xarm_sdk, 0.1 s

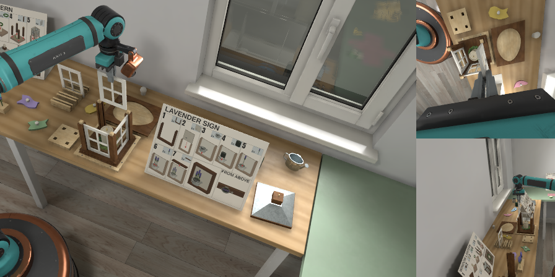R 613 -263 1092, 0 0 -100, 100 -7 0, 5. Base. Camera -260 -740 1953, 65 6 -76, 27 -95 15
arm.set_servo_cartesian([613.3, -263.1, 1091.9, -179.9, -0.1, 85.9])
arm.set_gripper_position(37)
base.move(0.0, 0.0, 0.0)

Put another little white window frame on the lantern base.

arm.set_servo_cartesian([613.4, -263.1, 1081.1, -180.1, 0.0, 85.8])
arm.set_gripper_position(0)
base.move(0.2, 0.0, 0.0)
